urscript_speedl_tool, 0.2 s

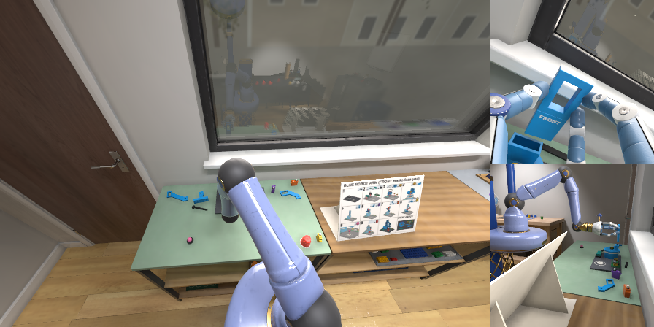R -81 623 624, -7 3 100, 100 0 7, 33, tips 0 -37 149, 13 14 150, -11 14 151. Base. Camera 1623, 0 66 75, 100 0 0

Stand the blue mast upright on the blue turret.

speedl(in_tool([-0.054, -0.015, 0.012, 0.03, 0.06, -0.08]), a=5)
rq_move(222)
set_thumb([0.000, 0.000, 0.000])
set_index([0.000, 0.000, 0.000])
set_middle([0.000, 0.000, 0.000])
set_base([0.000, 0.000, 0.00])
